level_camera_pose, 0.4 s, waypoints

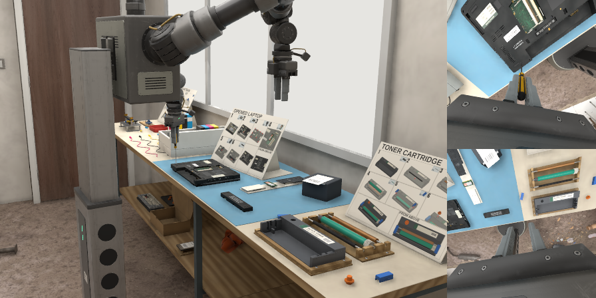R 195 216 1611, 0 100 0, 48 0 -88, 30. L -226 500 2199, 0 100 0, -41 0 -91, 14. Base. Camera 1457, 0 24 97, 100 0 0
R549554653500600500548500412030 L444625800500600500459500409014 B500500500

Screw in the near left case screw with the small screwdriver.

L444626800500600500410500456000
